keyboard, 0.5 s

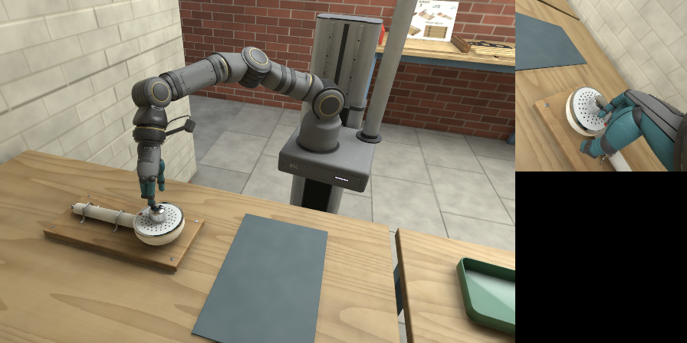R -205 431 494, 0 100 -1, -4 -1 -100, 31, tips 13 8 105, 12 65 105, 6 37 62. Base. Camera 518, 2 59 81, 100 -3 0

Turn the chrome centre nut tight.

> d22 f1 w10 index 1 7 0
